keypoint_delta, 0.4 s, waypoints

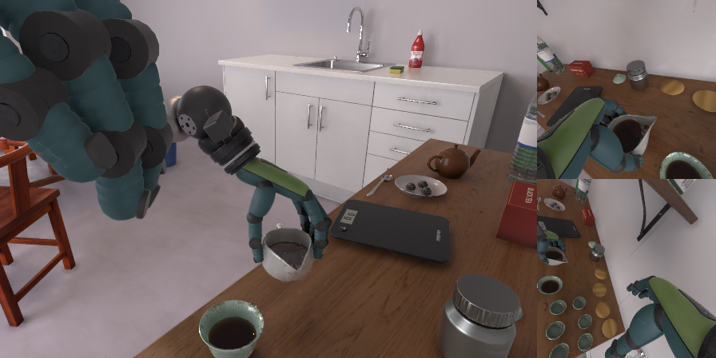R -106 47 115, 0 100 0, 99 0 11, 96, tips 15 -12 123, 21 106 124, 4 106 125, -13 107 122, -28 104 102. L 25 297 406, 4 94 -35, -99 -1 -13, 66, tips 15 -7 125, 21 -88 125, 4 -89 125, -13 -84 122, -28 -84 109. Camera 408, 0 42 91, 100 0 0

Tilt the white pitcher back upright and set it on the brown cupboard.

R500500500 L561498508540501491501501523t500469495i499517499m501511499r501504500
